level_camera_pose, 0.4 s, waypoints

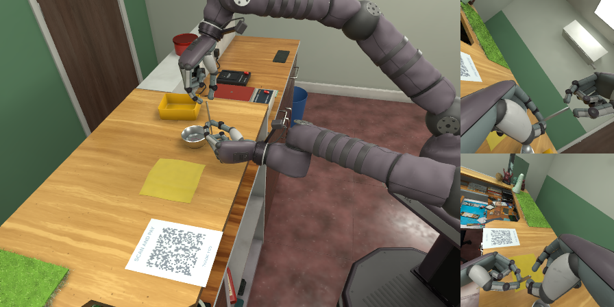R -88 452 744, 9 99 -14, -84 0 -54, 5, tips 15 26 139, 16 57 140, 7 35 79, -9 32 70, -22 32 62. L -77 530 728, -55 -8 83, 83 0 55, 0, tips 15 -36 139, 15 -49 140, 7 -38 66, -9 -36 58, -23 -36 52. Camera 700, -3 66 75, 100 5 0
R478613436509599486416500446005t500500500i500500500m500500500r500500500l500500500 L481633432445492583583500555000t500500500i500500500m500500500r500500500l500500500

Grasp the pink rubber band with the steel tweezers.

R479620435507599486415499448005m500500499l500500499 Lt501494499i501506497
